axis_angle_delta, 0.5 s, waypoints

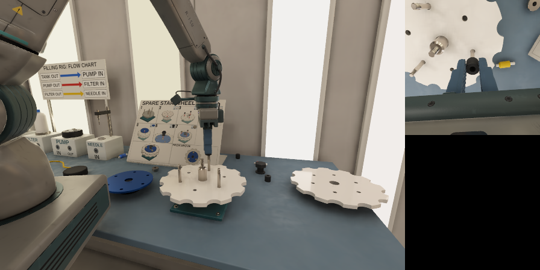R 292 -372 1001, 0 0 -100, 100 1 0, 18. Base. Camera -269 -328 1172, 97 -5 -23, -6 -100 -2

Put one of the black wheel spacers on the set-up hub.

position: 0.0 -0.1 -1.2; gripper: 0.0
base: 0.0 0.0 0.0
